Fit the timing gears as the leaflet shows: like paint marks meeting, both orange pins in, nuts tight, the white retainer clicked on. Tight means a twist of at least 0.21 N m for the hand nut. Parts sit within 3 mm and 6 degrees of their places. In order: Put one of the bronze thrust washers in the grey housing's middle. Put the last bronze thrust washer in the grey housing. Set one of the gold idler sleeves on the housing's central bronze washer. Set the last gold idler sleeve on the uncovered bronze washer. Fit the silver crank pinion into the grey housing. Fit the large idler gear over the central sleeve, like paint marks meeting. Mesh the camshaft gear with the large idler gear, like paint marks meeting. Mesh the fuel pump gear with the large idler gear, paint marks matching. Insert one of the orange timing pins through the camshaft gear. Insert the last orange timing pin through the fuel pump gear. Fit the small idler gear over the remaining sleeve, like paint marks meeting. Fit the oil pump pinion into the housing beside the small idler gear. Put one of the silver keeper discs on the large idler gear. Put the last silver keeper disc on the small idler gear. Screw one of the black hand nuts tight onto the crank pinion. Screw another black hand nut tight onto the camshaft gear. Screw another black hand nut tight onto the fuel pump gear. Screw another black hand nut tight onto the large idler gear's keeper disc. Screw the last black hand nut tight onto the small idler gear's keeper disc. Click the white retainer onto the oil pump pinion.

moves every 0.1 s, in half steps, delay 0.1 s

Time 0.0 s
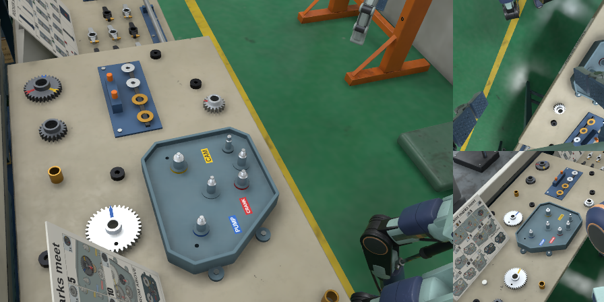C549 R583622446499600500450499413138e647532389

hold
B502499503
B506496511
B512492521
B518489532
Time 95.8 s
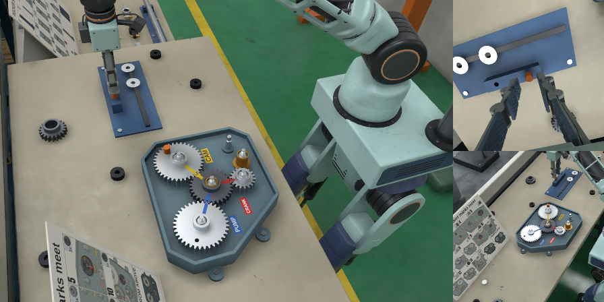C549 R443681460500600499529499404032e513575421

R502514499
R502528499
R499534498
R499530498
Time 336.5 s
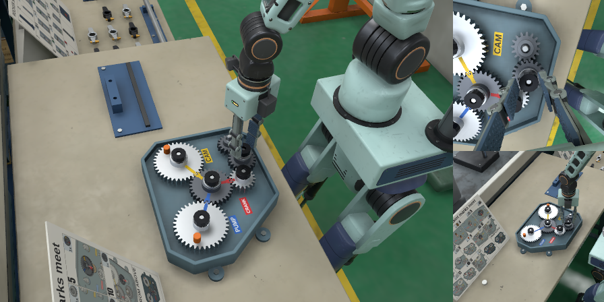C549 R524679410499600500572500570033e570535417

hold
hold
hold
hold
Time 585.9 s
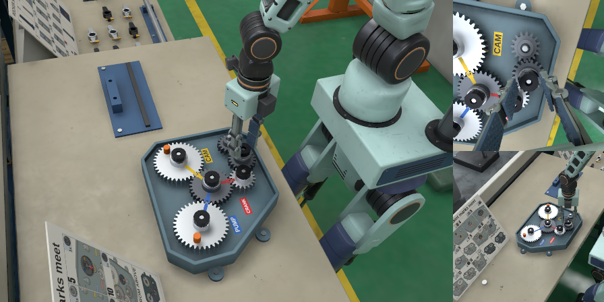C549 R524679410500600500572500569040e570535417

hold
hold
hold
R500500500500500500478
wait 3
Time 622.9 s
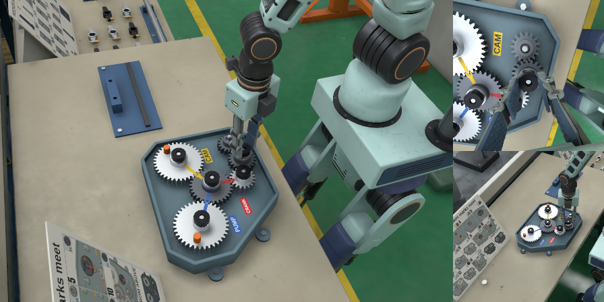C549 R524679410500600500572500570032e570535417

hold
hold
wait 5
R500500500500500500515
R500500500500500500509
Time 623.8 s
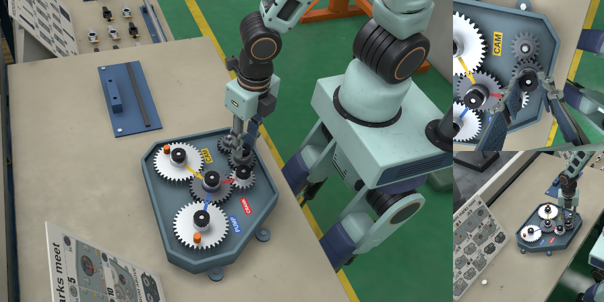C549 R524679410500600500572500570031e570535417

hold
hold
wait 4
R500500500500500500478
hold
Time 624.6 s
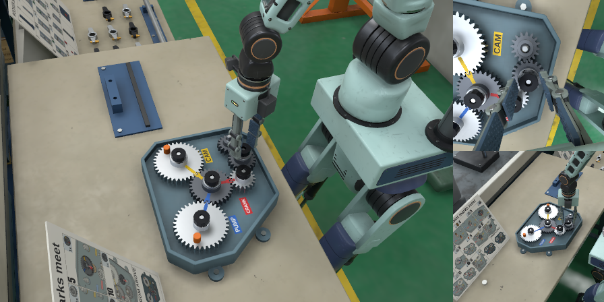C549 R524679410500600500572500570041e570535417

hold
hold
hold
hold
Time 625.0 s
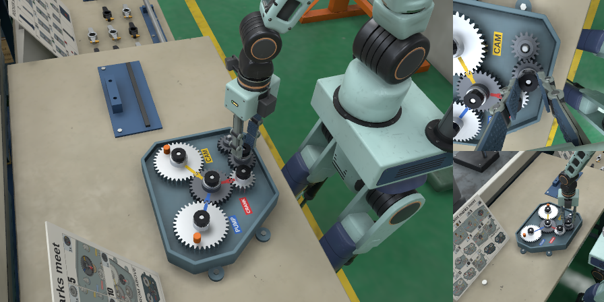C549 R524679410500600500571500570032e570535417

hold
hold
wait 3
R499500498500502500515
R499500498500502500509
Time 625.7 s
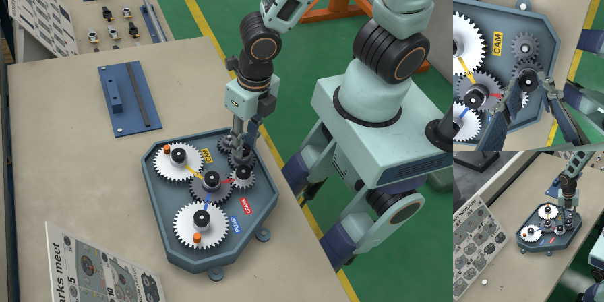C549 R524679410500600500572500570032e570535417

R500500500
hold
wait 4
R500500500500500500478
hold
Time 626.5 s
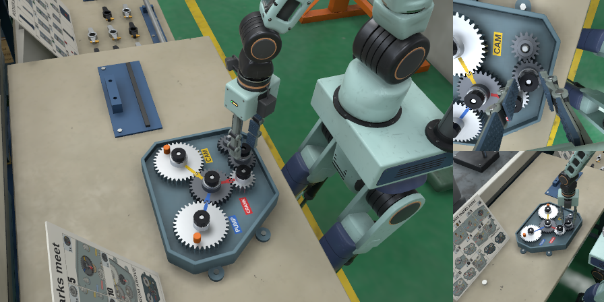C549 R524679410500600500572500569040e570535417

hold
hold
hold
hold
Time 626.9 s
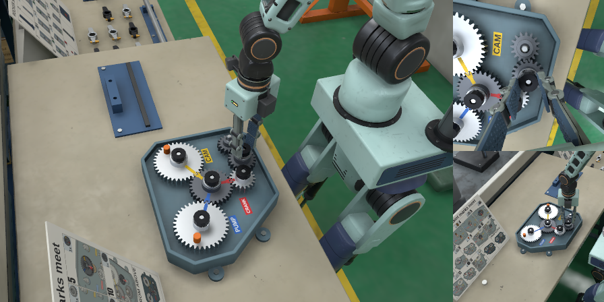C549 R524679410500600500572500569032e570535417

hold
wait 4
R500500500500500500515
R500500500500500500509
hold
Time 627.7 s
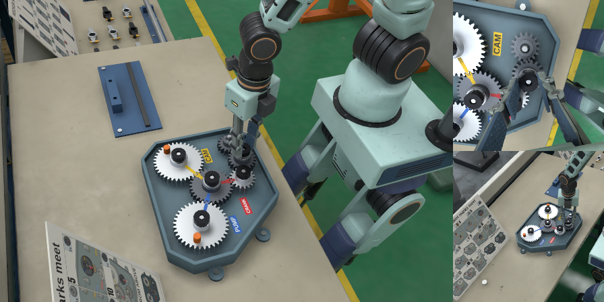C549 R524679410500600500572500569036e570535417

hold
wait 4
R500500500500500500478
hold
hold
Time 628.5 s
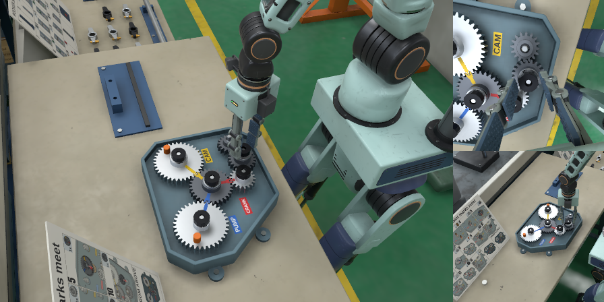C549 R524679410500600500572500569040e570535417

hold
hold
hold
hold
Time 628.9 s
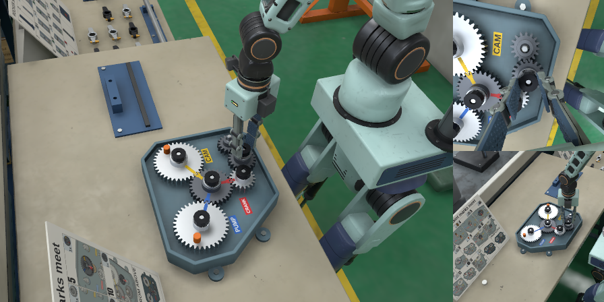C549 R524679410500600500572500569031e570535417

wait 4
R500500500500500500514
R500500500500500500509
hold
hold
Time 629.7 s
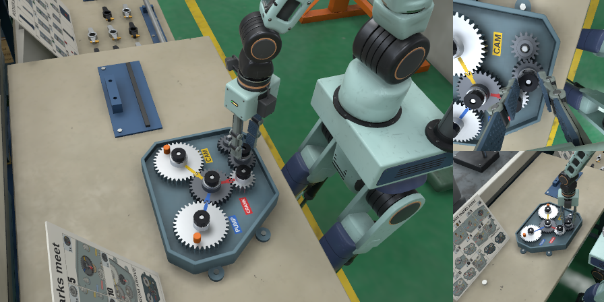C549 R524679410500600500572500570040e570535417

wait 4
R500500500500500500478
hold
hold
hold
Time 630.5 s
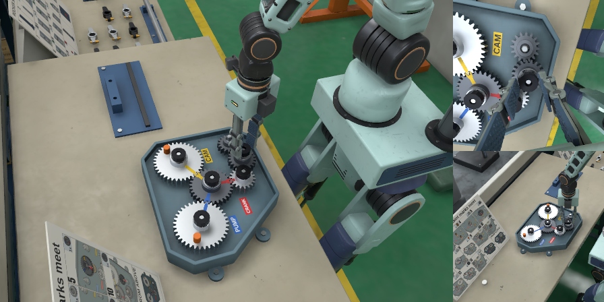C549 R524679410500600500572500569032e570535417

hold
hold
hold
hold
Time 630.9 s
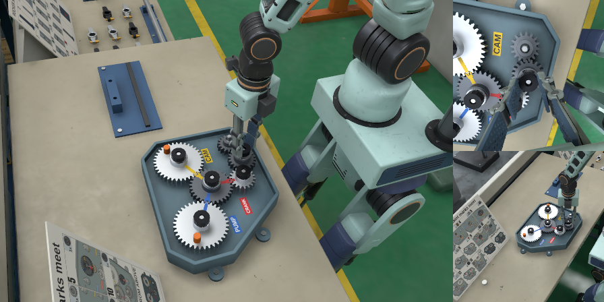C549 R524679410500600500572500570031e570535417

hold
hold
hold
R500500500500500500515
R500500500500500500509
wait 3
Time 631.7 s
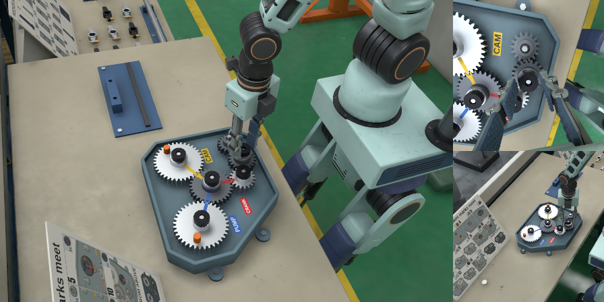C549 R524679410500600500572500570041e570535417

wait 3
R499500498500500500478
hold
R500500500
hold
hold
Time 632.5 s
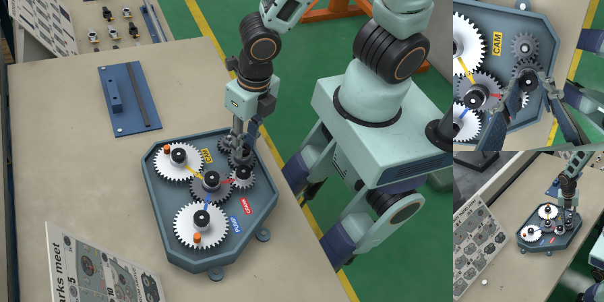C549 R524679410500600500572500570032e570535417

hold
hold
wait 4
R500500500498500501514
R500500500498500501509
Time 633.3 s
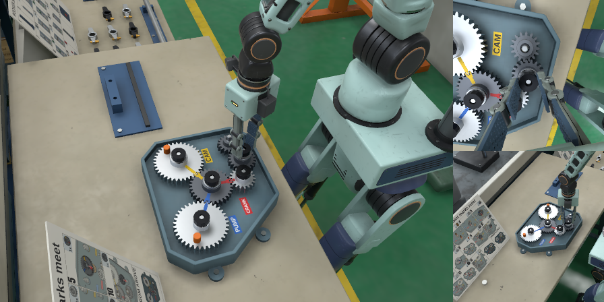C549 R524679410500600500572500570031e569535417

hold
R500500500
hold
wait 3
R500500500500500500478
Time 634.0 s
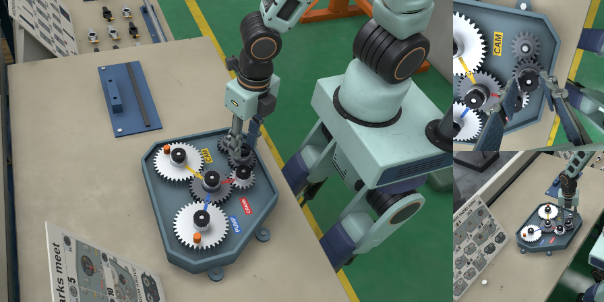C549 R524679410499600500572501570041e570535417

hold
hold
hold
hold
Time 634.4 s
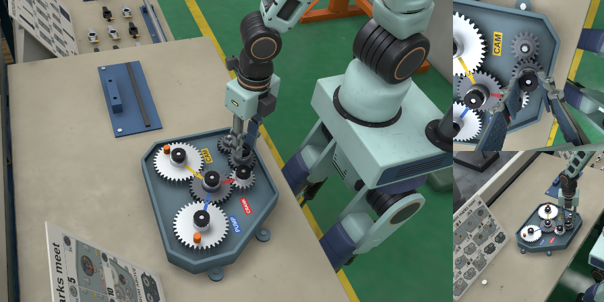C549 R524679410500600500572501570032e570535417

hold
hold
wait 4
R499500498500500500514
R499500498500500500509
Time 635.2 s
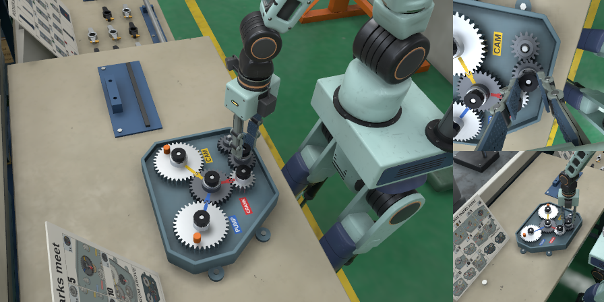C549 R524679410500600500572501570031e570535417

hold
hold
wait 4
R501500502500500500478
hold
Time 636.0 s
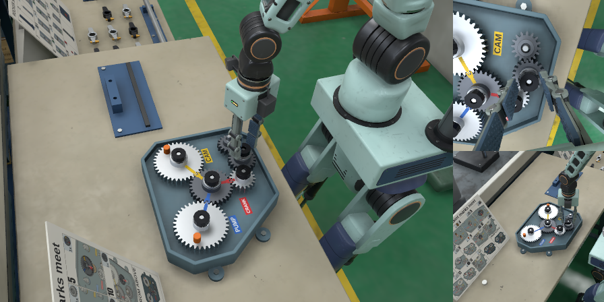C549 R524679410500600500572501570040e570535417

R500500500
hold
hold
hold
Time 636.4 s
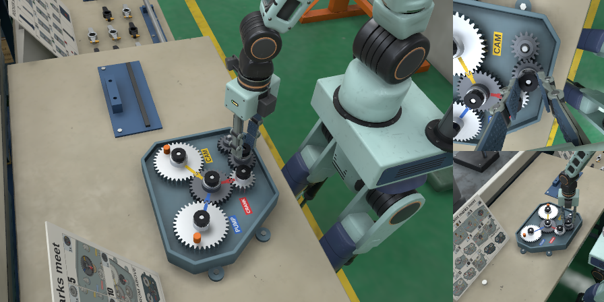C549 R524679410500600500572500570032e570535417

hold
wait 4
R499500498500500500515
R499500498500500500509
hold
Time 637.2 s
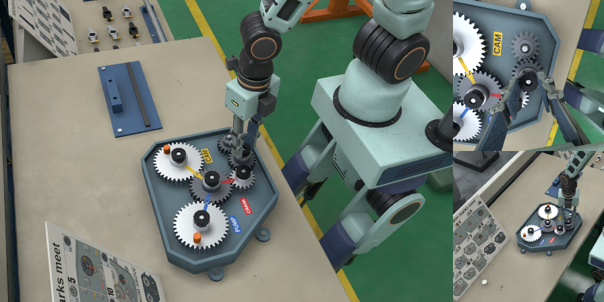C549 R524679410500600500572501570032e570535417

hold
hold
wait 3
R501500502500500500478
hold
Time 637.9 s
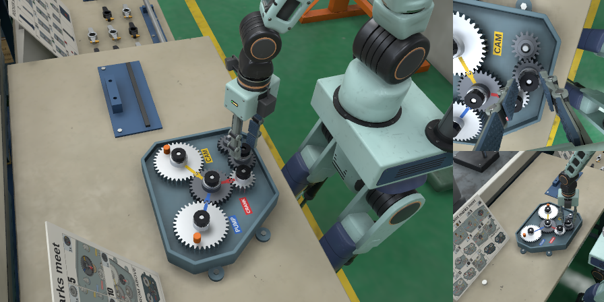C549 R524679410500600500572501570040e570535417

hold
hold
hold
hold
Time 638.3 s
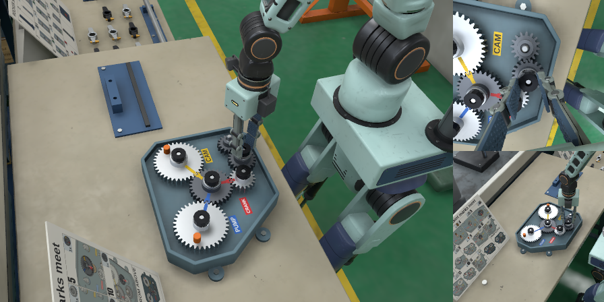C549 R524679410500600500572501570032e570535417

hold
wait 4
R499500498500500500514
R499500498500500500509
R500500500
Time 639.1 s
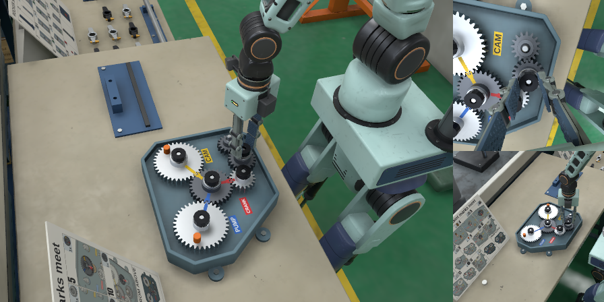C549 R524679410500600500572501570038e570535417

hold
hold
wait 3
R500500500500500500478
hold
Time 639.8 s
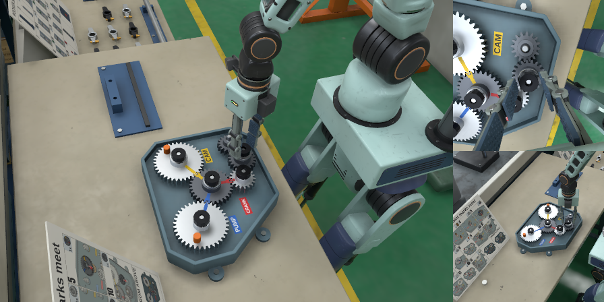C549 R524679410500600500572501570040e570535417

hold
hold
hold
hold
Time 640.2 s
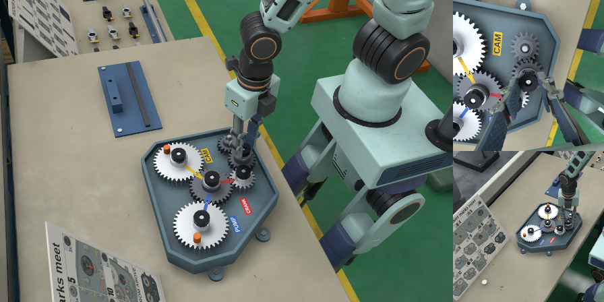C549 R524679410500600500572500570032e570535417

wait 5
R499500498500500500514
R499500498500500500509
hold
hold
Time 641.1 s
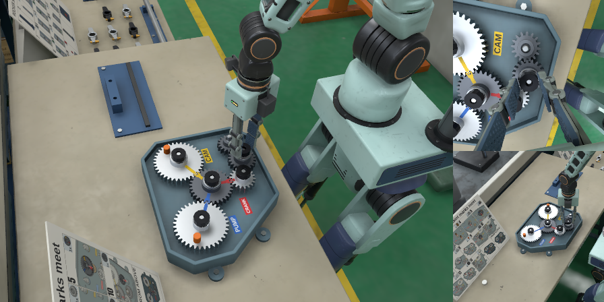C549 R523679410500600500572500570039e570535417

hold
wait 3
R501500502500500500478
hold
hold
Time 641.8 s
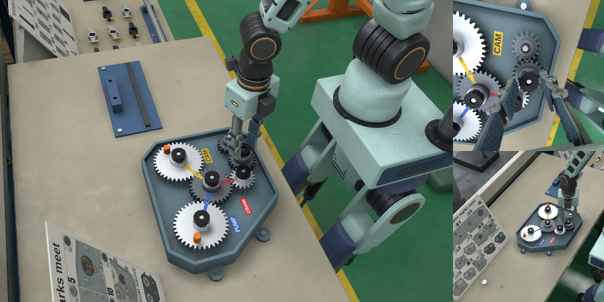C549 R524679410500600500572500570037e570535417

hold
hold
hold
hold
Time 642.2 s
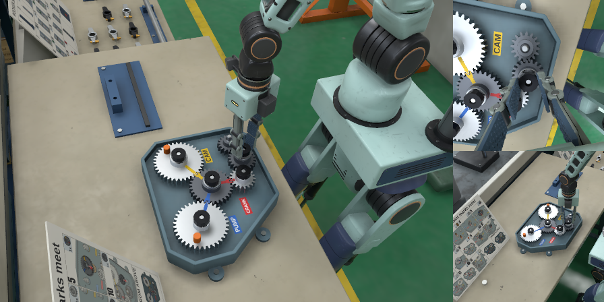C549 R524679410500600500572500570031e570535417

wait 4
R499500498500500500515
R499500498500500500509
hold
hold
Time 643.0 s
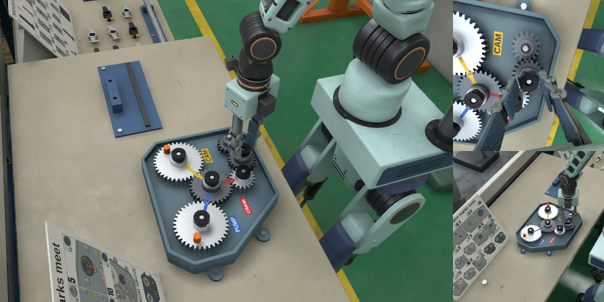C549 R524679410500600500572500570041e569535417

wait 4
R500500500500500500478
hold
hold
hold
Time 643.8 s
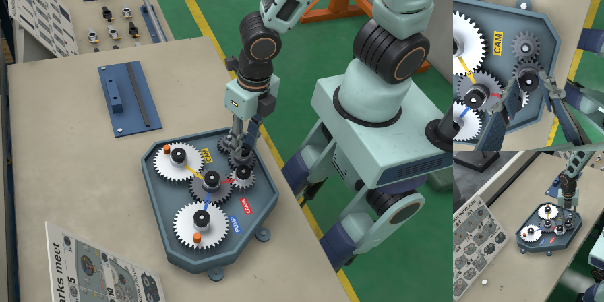C549 R524679410500600500572500570032e569535417

hold
hold
hold
hold
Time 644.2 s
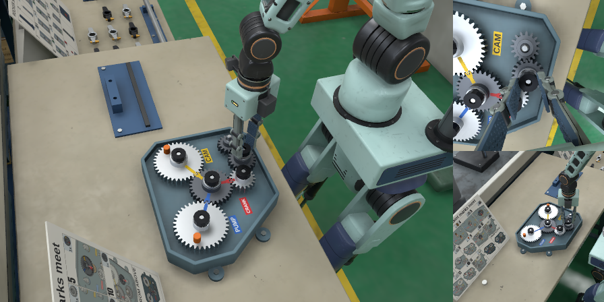C549 R524679410500600500572500570031e569535417

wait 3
R500498500501500502515
R500498500501500502509
R500500500
hold
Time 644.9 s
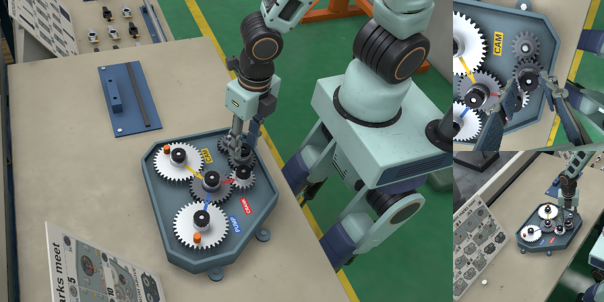C549 R524679410499600500572500570041e570534417

hold
hold
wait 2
R500500500500500500478
hold
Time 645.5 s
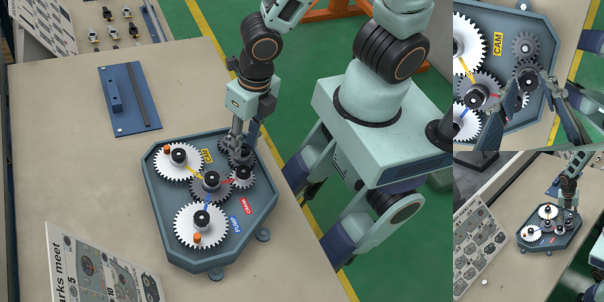C549 R524679410499600500572500570040e570535417

hold
hold
hold
hold
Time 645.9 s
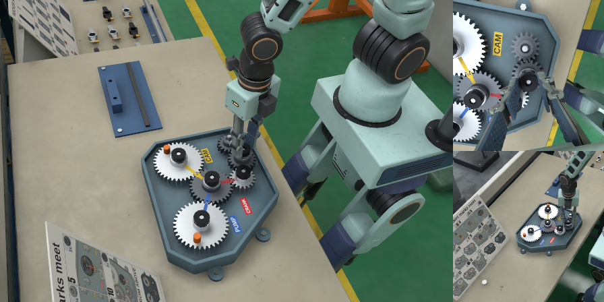C549 R524679410499600500572500570032e570535417

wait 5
R499500498500500500515
R499500498500500500509
hold
hold
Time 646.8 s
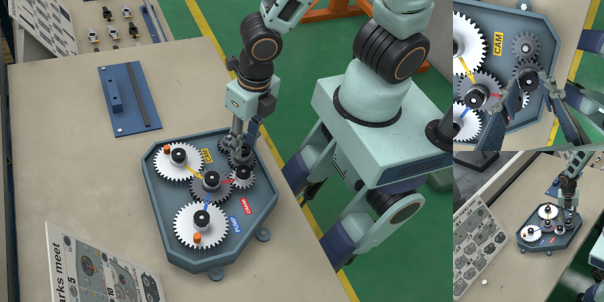C549 R523679410499600500572500570040e570535417

R501500502
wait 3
R500500500500500500478
hold
hold
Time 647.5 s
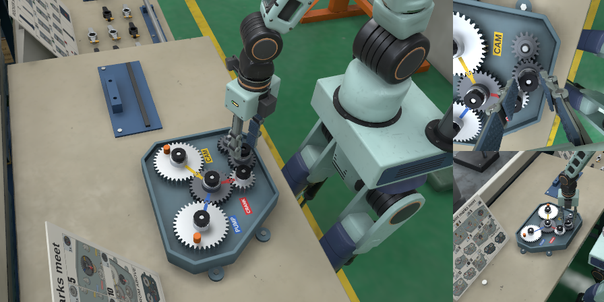C549 R524679410499600500572500570039e570535417

hold
hold
hold
hold
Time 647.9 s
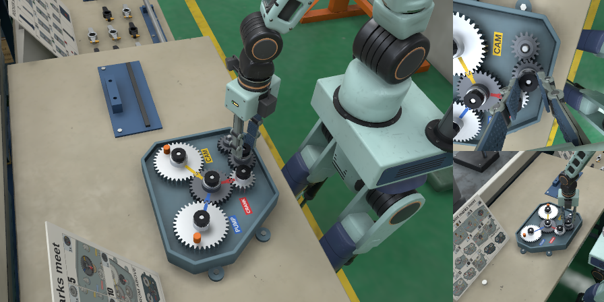C549 R524679410499600500572500570031e570535417

hold
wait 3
R499500498500500500514
R499500498500500500509
R500500500
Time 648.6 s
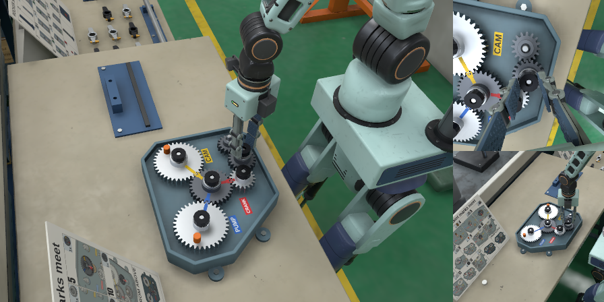C549 R523679410499600500572500570038e570535417

hold
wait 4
R500500500500500500478
hold
hold
